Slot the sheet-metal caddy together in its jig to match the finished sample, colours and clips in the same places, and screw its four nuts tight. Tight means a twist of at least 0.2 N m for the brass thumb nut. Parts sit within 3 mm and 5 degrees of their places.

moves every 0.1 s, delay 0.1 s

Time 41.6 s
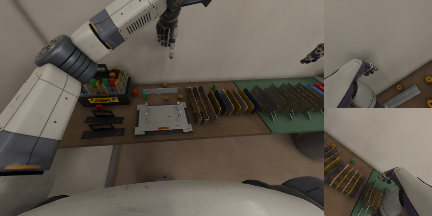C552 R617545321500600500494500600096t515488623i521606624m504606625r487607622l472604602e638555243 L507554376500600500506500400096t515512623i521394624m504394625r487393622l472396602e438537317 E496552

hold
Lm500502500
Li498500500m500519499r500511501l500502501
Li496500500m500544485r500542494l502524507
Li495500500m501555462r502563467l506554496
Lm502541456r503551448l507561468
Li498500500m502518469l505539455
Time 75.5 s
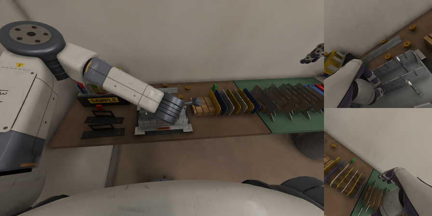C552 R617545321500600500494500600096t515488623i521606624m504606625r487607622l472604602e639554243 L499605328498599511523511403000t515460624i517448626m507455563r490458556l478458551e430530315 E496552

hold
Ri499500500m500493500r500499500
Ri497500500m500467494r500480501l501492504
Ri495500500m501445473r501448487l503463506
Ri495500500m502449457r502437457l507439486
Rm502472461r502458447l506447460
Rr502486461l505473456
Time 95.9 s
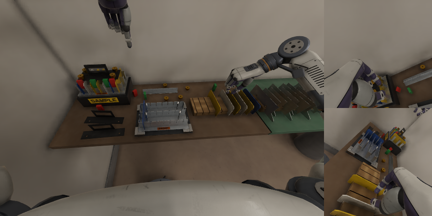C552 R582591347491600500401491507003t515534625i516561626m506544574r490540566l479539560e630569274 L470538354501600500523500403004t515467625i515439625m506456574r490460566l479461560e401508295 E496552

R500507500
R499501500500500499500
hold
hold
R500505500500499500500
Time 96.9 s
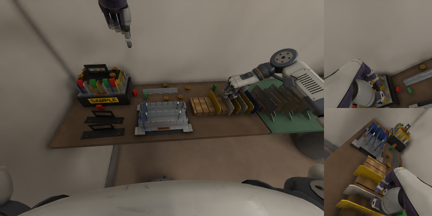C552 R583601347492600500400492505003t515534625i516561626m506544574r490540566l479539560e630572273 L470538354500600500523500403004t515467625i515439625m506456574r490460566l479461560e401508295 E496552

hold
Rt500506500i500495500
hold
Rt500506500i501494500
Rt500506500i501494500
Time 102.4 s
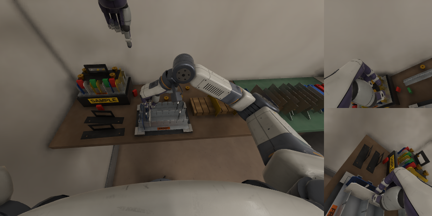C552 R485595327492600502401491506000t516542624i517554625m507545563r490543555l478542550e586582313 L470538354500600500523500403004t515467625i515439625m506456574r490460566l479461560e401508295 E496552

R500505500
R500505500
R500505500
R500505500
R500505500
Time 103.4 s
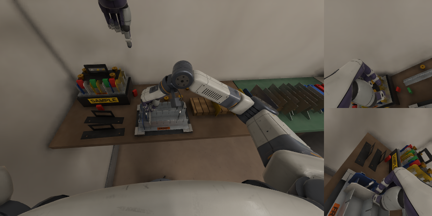C552 R484600327491600503401491506000t515542624i517554625m507545563r490543555l478542550e587584311 L470538354500600500523500403004t515467625i515439625m506456574r490460566l479461560e401508295 E496552

hold
hold
R500500500
hold
hold
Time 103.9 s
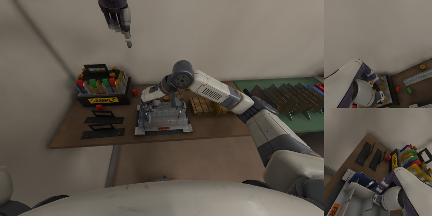C552 R484600327492600502401491506000t516542624i517554625m507545563r490543555l478542550e587584311 L470538354500600500523500403004t515467625i515439625m506456574r490460566l479461560e401508295 E496552

Rt501506498i501494498
Rt500501500i500499500
Rt500498500i500502500
Rt500496500i499504500
Rt500492499i499506499m500500502r500499502l500499501
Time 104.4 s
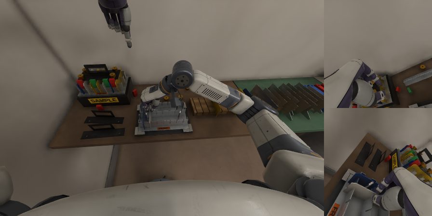C552 R484600327492600502401491506000t515541625i516556626m507545563r490543555l478542550e587584312 L470538354500600500523500403004t515467625i515439625m506456574r490460566l479461560e401508295 E496552

Rt500491500m500501504r500498506l501498505
Rt500495500i500502500m500500505r500499504l500499504
Rm500498508r500497504l501498504
R500495500m500497505r500499505l501499504
R501487500m500499504l501499504
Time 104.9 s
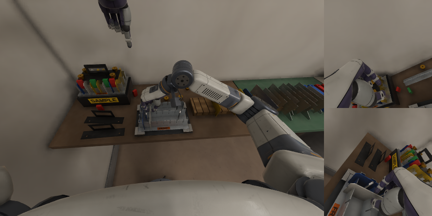C552 R484600327492600502401491506004t515533624i516560625m507544570r490540561l478539555e587584312 L470538354500600500523500403004t515467625i515439625m506456574r490460566l479461560e401508295 E496552

R508477502m500500502l500501503
R521469505r500500502l500500501
R537472509m499500502l500500501
R550482512
R558493513
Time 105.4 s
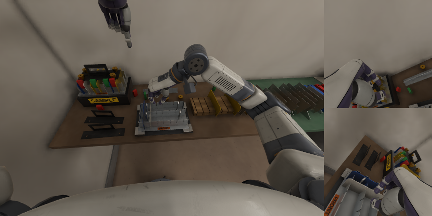C552 R496587329492600503401491506003t515533624i516560625m506543574r490540566l479539559e592578311 L470538354501600500523500403004t515467625i515439625m506456574r490460566l479461560e401508295 E496552

R560498514
R560500515499500499500
R558500514
R559500514
R560500515
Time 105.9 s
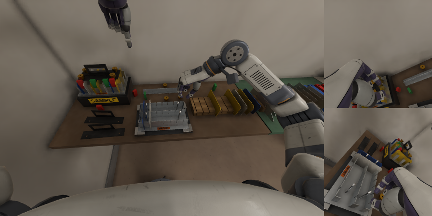C552 R526586336492600502401492506003t515533624i516560625m506543574r490540566l479539560e613576296 L470538354501600500523500403004t515467625i515439625m506456574r490460566l479461560e401508295 E496552

R559501514
R558501514499500499500
R558504514e517490478
R555510514e515491479
R544517511
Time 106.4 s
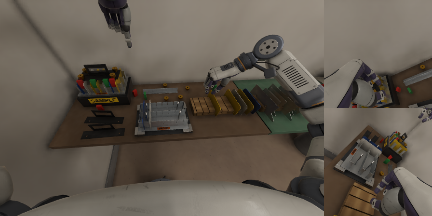C552 R557588344492600501401492507003t515533624i516560625m506543574r490540566l479539560e625572283 L470538354501600500523500403004t515467625i515439625m506456574r490460566l479461560e401508295 E496552

R525524506
R509521502
R502512501
hold
hold
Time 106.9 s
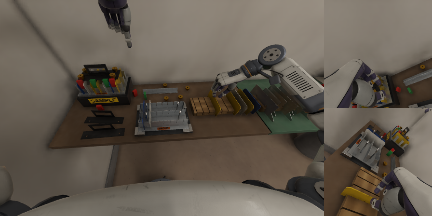C552 R567596346492600501401492507003t515533624i516560625m506543574r490540566l479539560e628572277 L470538354501600500523500403004t515467625i515439625m506456574r490460566l479461560e401508295 E496552

hold
R500505499499499500500
R500511499499498500500
R500514499
R500513500
R500508500
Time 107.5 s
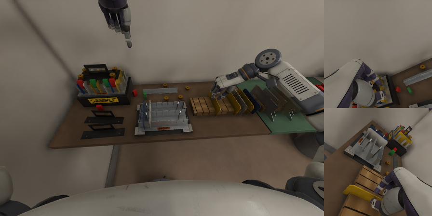C552 R567600346492600500400492505003t515533624i516560625m506543574r490540566l479539560e627573277 L470538354500600500523500403004t515467625i515439625m506456574r490460566l479461560e401508295 E496552

hold
hold
Rt499504500i500495500
hold
R500500500t500504500i501495500
Rt500504500i500495500
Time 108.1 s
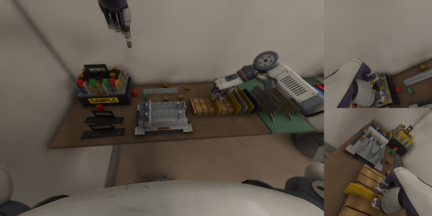C552 R567602346492600500400492505000t515536624i516556626m506543574r490540566l479539560e627574276 L470538354500600500523500403004t515467625i515439625m506456574r490460566l479461560e401508295 E496552

Rt500504500i500495500
Rt500504500
Rt500501500
Rt501506498i501493498m500500499r500500499l500500499
Rt501510496i502490496m501500497r500500497l501500497
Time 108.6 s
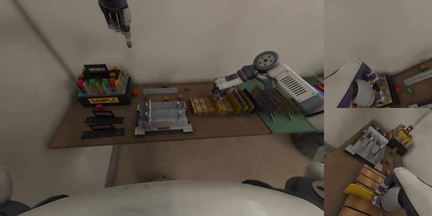C552 R567602346492600500400492505000t515538625i516552626m506543574r490540566l479539560e627574276 L470538354500600500523500403004t515467625i515439625m506456574r490460566l479461560e401508295 E496552

Rt501513495i502488495
Rm500500497r500500497l501501497
Ri502488496m500500497r500500497l501500497
R500498500t502512496m500500497r500500497l500500498
R500491500i502487495m500500497r500500497l500500498
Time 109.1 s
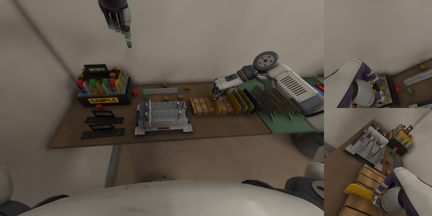C552 R567602346492600500400492505000t515540624i517552626m506543570r490540561l479539555e627574276 L470538354500600500523500403004t515467625i515439625m506456574r490460566l479461560e401508295 E496552

R500481500
R500467500m500500497r500501497l500501498
R498456499
R489451497i502488496m500500497l500501498
R477455494m500501497r499501499
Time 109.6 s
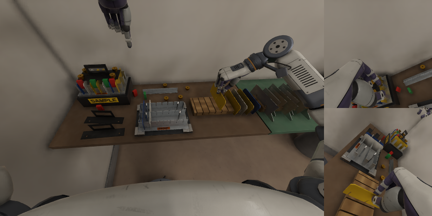C552 R566587345492600500400492505000t515539624i517551625m506543566r491541558l479540552e627571279 L470538354500600500523500403004t515467625i515439625m506456574r490460566l479461560e401508295 E496552

R462468491
R450482488e487498521
R444494486m500501499r500501499l500501499e485501521
R444498486e482504522
R443500486e479505524
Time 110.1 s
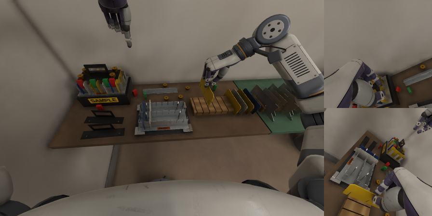C552 R543575340493600500400493505000t515539624i517551626m506545563r490542556l478541551e621569290 L470538354500600500523500403004t515467625i515439625m506456574r490460566l479461560e401508295 E496552

R443500486
R443500485
R444499486
R444500486
R445502486
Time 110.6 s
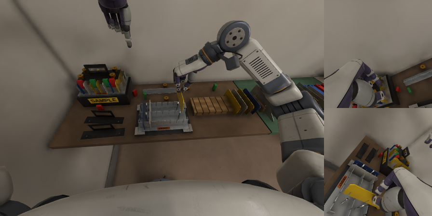C552 R514575333493600500400493505000t515539624i517551626m506545562r490542556l478542551e607570304 L470538354500600500523500403004t515467625i515439625m506456574r490460566l479461560e401508295 E496552

R447510486
R455517489
R471524492
R487525496
R498516499
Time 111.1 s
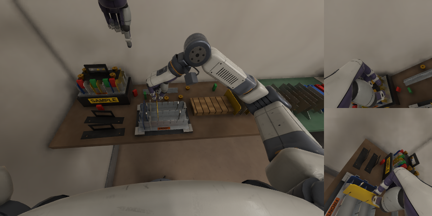C552 R492583327493600500400493505000t515539624i517551626m506545562r490542556l478542551e591574314 L470538354500600500523500403004t515467625i515439625m506456574r490460566l479461560e401508295 E496552

R501505500
hold
hold
R500500500
R500502500501501502500
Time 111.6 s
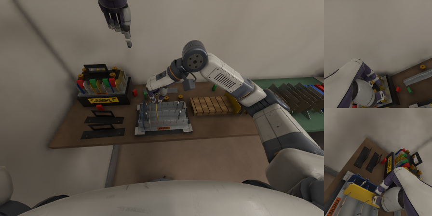C552 R492586327492600500400492505000t515539624i517551626m506545562r490542556l478542551e591576313 L470538354501600500523500403004t515467625i515439625m506456574r490460566l479461560e401508295 E496552

R499503500502502503500
R499504500
R500504500
R500505500
R500505500
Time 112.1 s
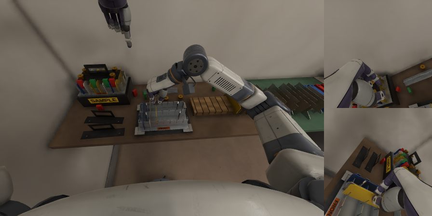C552 R491588327490599502401490507000t515539624i517551626m506545562r490542556l478542551e592578312 L470538354500600500523500403004t515467625i515439625m506456574r490460566l479461560e401508295 E496552

R500505500
R500505500
R500505499
R500505500
R500506500e502499499
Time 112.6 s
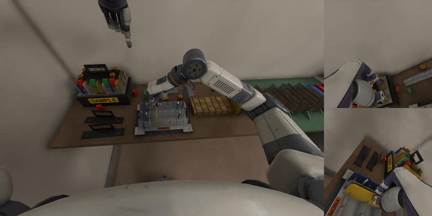C552 R491591327490599502401490506000t515539624i517551626m506545562r490542556l478542551e592580311 L470538354500600500523500403004t515467625i515439625m506456574r490460566l479461560e401508295 E496552

R500506500
R501505500
R500504500
R500505500
R500505500
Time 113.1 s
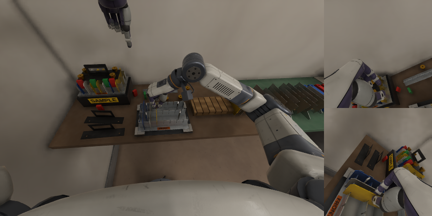C552 R491594327490599502401490507000t515539624i517551626m506545562r490542556l478542551e593580310 L470538354500600500523500403004t515467625i515439625m506456574r490460566l479461560e401508295 E496552

R500505500
R500505500
R500505500
R500505500
R500505500t503513495i502489496r500501500
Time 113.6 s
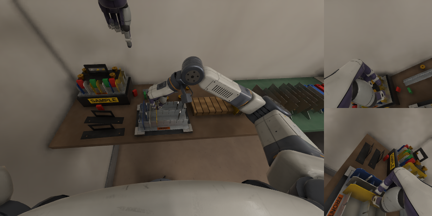C552 R491597327490599502401490506000t515539624i517551626m506545562r490542556l478542551e594582309 L470538354500600500523500403004t515467625i515439625m506456574r490460566l479461560e401508295 E496552

R500505500
R500505500
R500505500
R500505500
R500504500
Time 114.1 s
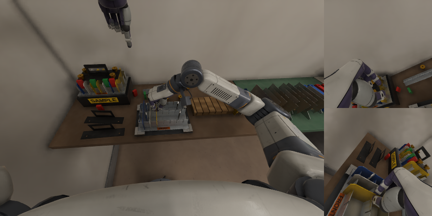C552 R491600327490599502401490506000t515540624i517551626m506545562r490543556l478542551e594583308 L470538354500600500523500403004t515467625i515439625m506456574r490460566l479461560e401508295 E496552

R500503500
R500500500
hold
hold
hold
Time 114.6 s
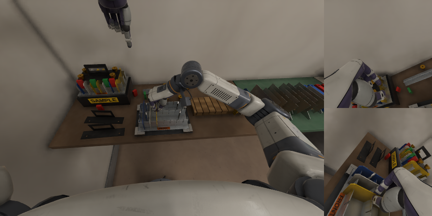C552 R491600327490599502401490507000t515540624i517552626m506545562r490543556l478542551e594583308 L470538354500600500523500403004t515467625i515439625m506456574r490460566l479461560e401508295 E496552

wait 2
Rt501507498i501493498
Rt500501500i500499500
Rt500498500i500502500
Rt500496500i499505500
Rt500493500i499510500m500499502r500499502l500499501
Rt500492500i498512499m500499507l500499503
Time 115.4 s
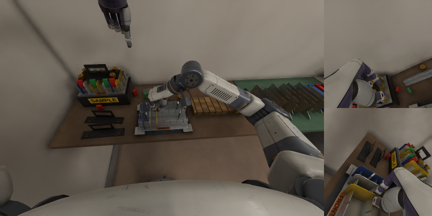C552 R491600327490599502401490506000t515538624i517552626m506545562r490543556l478542551e594583308 L470538354500600500523500403004t515467625i515439625m506456574r490460566l479461560e401508295 E496552

Rt500492500i499509499m500498507r500498506l501498506
Rt500493500i500502499m500500507r500499504
R500496500i500498500m500500505l500499502
R500487500t500496501m500500502r500500502l500500502
R507479501t500502501m500500502
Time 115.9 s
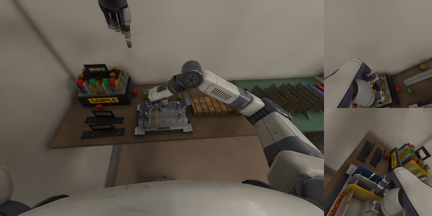C552 R491599327490599502401490507008t515529624i516562625m506544572r490541562l479539556e594583308 L470538354500600500523500403004t515467625i515439625m506456574r490460566l479461560e401508295 E496552

R523476505t500505500m500500502r500500502l501499502
R541481508r500500502l500500502
R554490511t500503500r500500502l500500502
R560498512499500499500r500500502
R561500513
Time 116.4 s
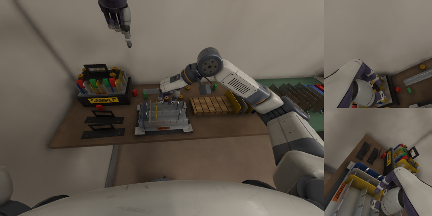C552 R506590330490599502401490507004t515532624i516560625m506543574r490541565l478539559e605578303 L470538354501600500523500403004t515467625i515439625m506456574r490460566l479461560e401508295 E496552

R560500513
R560500512
R561500512
R560501512499500499500
R560501513e519486475
